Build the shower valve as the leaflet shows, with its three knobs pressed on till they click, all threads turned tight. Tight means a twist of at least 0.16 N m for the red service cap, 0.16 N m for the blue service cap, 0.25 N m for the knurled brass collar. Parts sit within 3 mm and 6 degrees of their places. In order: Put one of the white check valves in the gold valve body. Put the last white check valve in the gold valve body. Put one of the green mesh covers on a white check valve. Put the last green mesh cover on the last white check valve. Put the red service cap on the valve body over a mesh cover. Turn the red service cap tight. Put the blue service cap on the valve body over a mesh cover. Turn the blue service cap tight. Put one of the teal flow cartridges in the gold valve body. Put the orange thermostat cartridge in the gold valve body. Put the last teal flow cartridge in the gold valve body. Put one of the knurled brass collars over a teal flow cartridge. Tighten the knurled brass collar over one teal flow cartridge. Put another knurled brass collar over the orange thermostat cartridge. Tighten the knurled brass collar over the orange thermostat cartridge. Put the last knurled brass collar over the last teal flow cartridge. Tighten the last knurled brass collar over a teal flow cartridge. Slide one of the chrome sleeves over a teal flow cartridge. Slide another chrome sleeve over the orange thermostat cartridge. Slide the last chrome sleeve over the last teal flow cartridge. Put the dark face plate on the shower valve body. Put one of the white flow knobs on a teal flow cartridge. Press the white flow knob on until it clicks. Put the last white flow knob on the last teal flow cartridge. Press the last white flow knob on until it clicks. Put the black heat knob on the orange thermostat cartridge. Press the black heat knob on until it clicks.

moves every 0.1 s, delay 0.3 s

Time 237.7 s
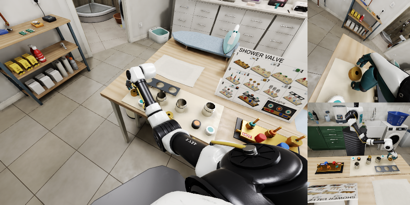C551 R473650391500600500428500569057t515511624i524583625m506583626r490540566l479539560e516616302

Rt500506500i500494500m500493500
Rt500512500i500488500m500487500
Rt500512500i500488500m500487500
Rt500510500i500495500m500497500
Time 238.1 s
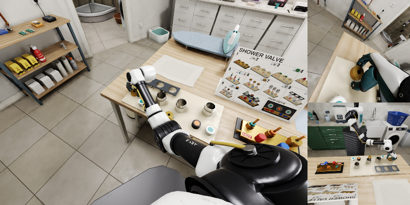C551 R473652391500600500428500569057t515511624i524583625m506583626r490540566l479539560e517616302

Rt500505499i500498499m500496498
Rt502519496i499492498m500490496r500500498l500500498
Rt503531491i498484496m499483494r500500497
Rt503535489i498482496m499481494l501500497
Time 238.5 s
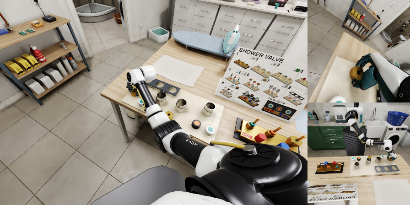C551 R473652391500600500428500569041t515518625i524574626m506574626r490540566l479539560e517616302

Rt503535488i498481495m499480493r500500497
Rr500500497l501501497
hold
Rr500500497l500500498
Rl500500498
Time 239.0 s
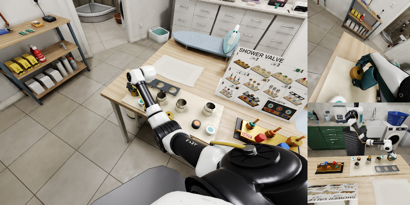C551 R473652391500600500428500569038t515520624i524572625m506573625r490540562l479539557e517616302

Rr500501497l500500498
R499494499
R500487499r500501498l500501498
R500475499
R500462499
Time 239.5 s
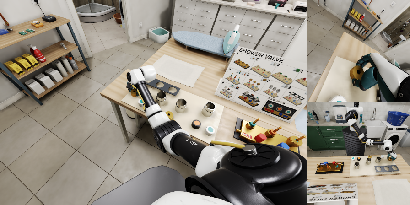C551 R473652391500600500428500569038t515520624i525572625m506573625r490541558l479540553e517616302

R503451499500499499500r499501499l500501499
R509445499500497499500
R521450499500493500500
R534459500500489500500
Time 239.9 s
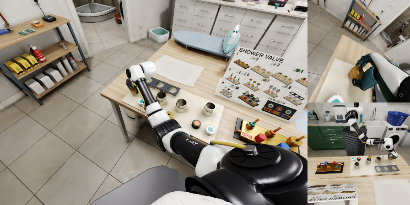C551 R473642391500600500428500569038t515520624i525572625m506573625r490541557l478541552e516614304

R548472501500486500500
R554485501500483500500
R556494500499483500500
R553497500499483500500
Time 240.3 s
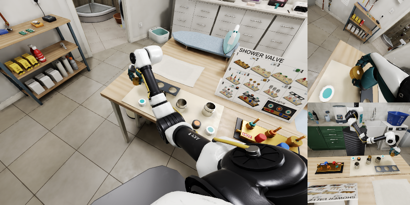C551 R483625392501600501421500561038t515520624i525572625m506573625r490542556l478541551e526610311

R542497500500486500500
R531498500500490500500
R518499499500494500500
R508498499
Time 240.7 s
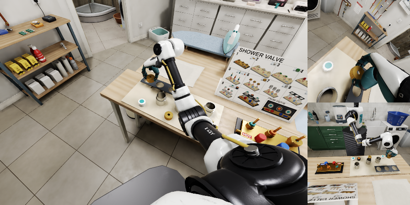C551 R503623392500600500409500542038t515520624i525572625m506573625r490542556l478541551e546607315

hold
hold
hold
B500500494
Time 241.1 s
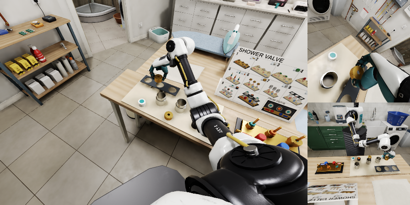C551 R510623393500600500406500535038t515520624i525572625m506573625r490542556l478541551e551605316

B500500483
B500500469
B500500457
B500500446
B500500437
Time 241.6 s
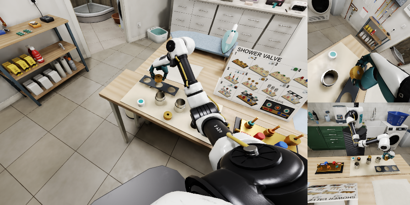C551 R510623393500600500406500535038t515520624i525572625m506573625r490542556l478541551e552605315

B500500429
B500500423
B500500421
B500500419
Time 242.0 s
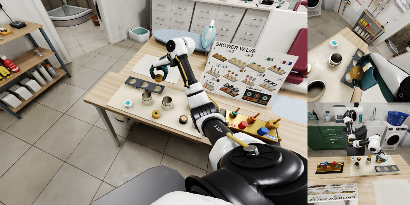C551 R510623393500600500407500535038t515520624i525572625m506573625r490542556l478541551e553605314

B500500420
B500500422
B500500427
B500500433
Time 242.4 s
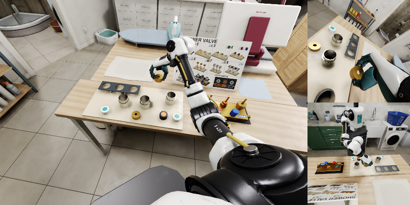C551 R510623393500600500407500536038t515520624i525572625m506573625r490542556l478541551e553605314

B500500443
B500500454
B500500465
B500500477
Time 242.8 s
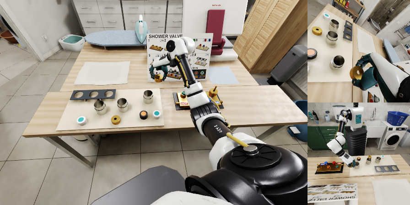C551 R510623393500600500407500536038t515520624i525572625m506573625r490542556l478541551e552605315

hold
Rt504535488i497481495r500501499
hold
hold
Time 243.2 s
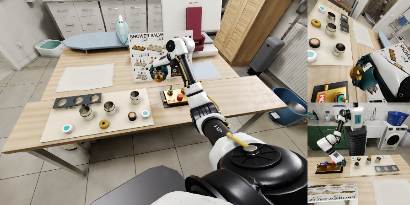C551 R510623393500600500407500536038t515520624i525572625m506573625r490542556l478541551e551605316

hold
hold
R507497500500498500500
R516497501500495500500
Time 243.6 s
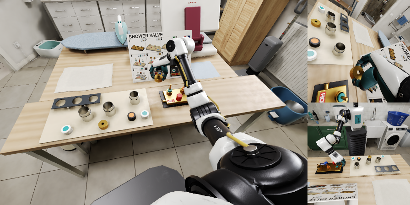C551 R510623393500600500407500535038t515520624i524572625m506573625r490543556l478541551e551605316

R532497501500491500500
R545498499500487500500
R555498499500484500500
R558498499500483500500
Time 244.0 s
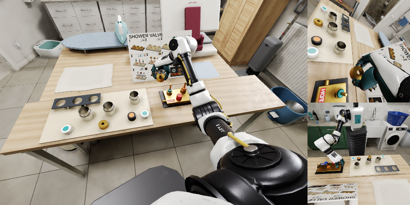C551 R515623393500600500405500530038t515520624i524572625m506573625r490543556l478541551e556603317

R555498500500484500500
R551498499500485500500
R538499499500488500500
R526500498500492500500
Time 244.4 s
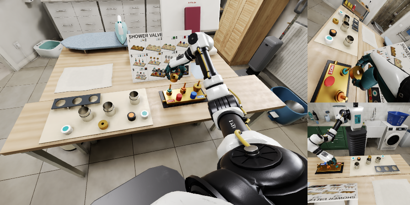C551 R537623394500600500400500509038t515520624i524572625m506573625r490543556l478541551e568594318

R512500498
hold
hold
hold
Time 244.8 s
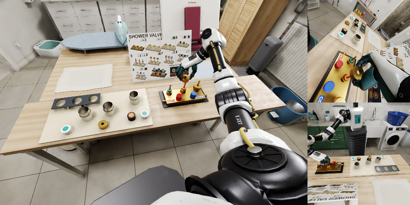C551 R549624394500600500400500497038t515520624i524572625m506573625r490543556l478541551e570589320

hold
R500503497
R501508496
R501514496
R501517497
R500516498t503535488m501482494
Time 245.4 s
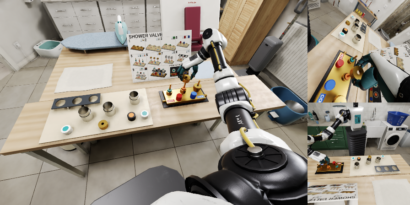C551 R549625394500600500400500497038t515520624i524572625m506573625r490543556l478541551e570590320

R500513498
R499512499
R500515498
R500516498
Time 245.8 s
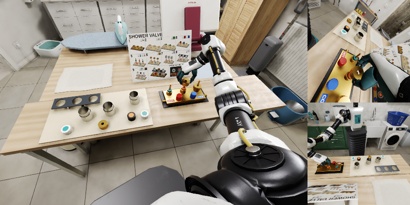C551 R549632393500600500400500497038t515520624i524572625m507573626r490543556l478541551e570592319

R500516498
R499513498
R499509498
R500503498
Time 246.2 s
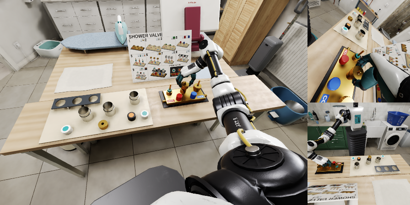C551 R549638393500600500400500497038t515520624i524572625m508573626r490543556l478541551e568594319

hold
R500498498
hold
hold
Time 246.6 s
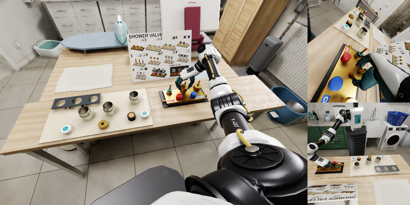C551 R549642394500600500400500497038t515520624i524572625m508573626r490543556l478541551e567594319

R501499499500517499500
R501499499500534499500
R501499498501545499500
R501499498501546500500
R501499498500546500500t505535488i496480495
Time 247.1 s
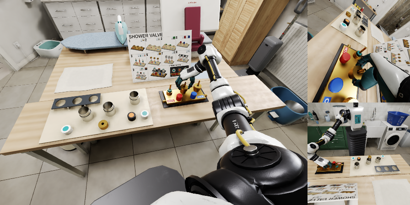C551 R550642394501600500401501516038t514520624i525572625m508573626r490543556l478541551e574597313

R500499499500546501500
R500499499501547500500
R500499499501548500500
R500499499500551500500
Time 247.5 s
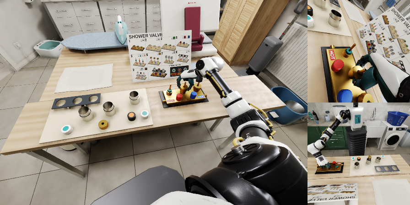C551 R549642394500600500428501569038t515520624i524573625m508573626r490543556l478541551e586600301

R501499499500554500500
R501499499500557499500
R501499499500559499500
R500499499500559499500
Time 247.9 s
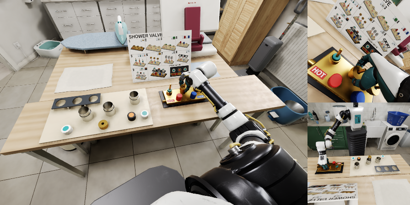C551 R549642394499600500486500599038t516520624i523573626m508573626r490543556l478541551e581610296

R501499498500560499500
R501499498500560499500
R501499498500561499500
R500499498500560499500
